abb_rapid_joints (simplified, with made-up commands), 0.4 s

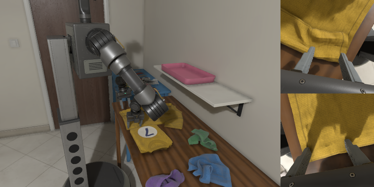R joints 31 36 -83 112 -50 -46 57, 287 -126 16, 6 30 -95, 98 -19 0, 75. L joints 47 31 -94 113 -55 -40 69, 318 101 55, 4 -31 -95, -99 -12 0, 54. Torso joints 865. Base. Camera -160 -1109 699, 41 83 -38, 90 -44 1
T_ROB_R: MoveAbsJ [31.4,36.2,-82.9,111.6,-49.9,-45.8,56.6], v10, fine, tool0;
T_ROB_R: g_MoveTo 74.7;
T_ROB_L: MoveAbsJ [46.8,31.4,-93.7,113.4,-54.8,-40.3,69.0], v10, fine, tool0;
T_ROB_L: g_MoveTo 54.2;
Set_torso [865.2];
Set_base [0.0,0.0,0.0];

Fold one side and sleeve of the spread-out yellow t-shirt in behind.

T_ROB_R: MoveAbsJ [31.3,36.1,-82.9,111.3,-49.8,-45.7,56.4], v10, fine, tool0;
T_ROB_L: MoveAbsJ [44.2,29.6,-92.9,117.6,-57.8,-49.8,87.2], v50, fine, tool0;
T_ROB_L: g_MoveTo 50.2;
